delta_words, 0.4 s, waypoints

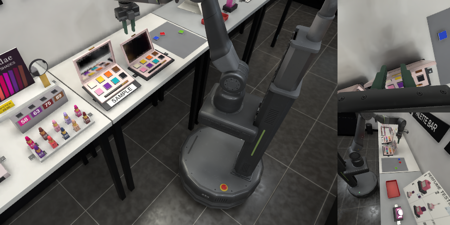R -189 701 1129, 1 100 0, 83 -1 56, 30. Camera 1708, 1 77 64, 100 -1 0

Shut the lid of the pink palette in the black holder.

R right 1 down 24 ccw 15
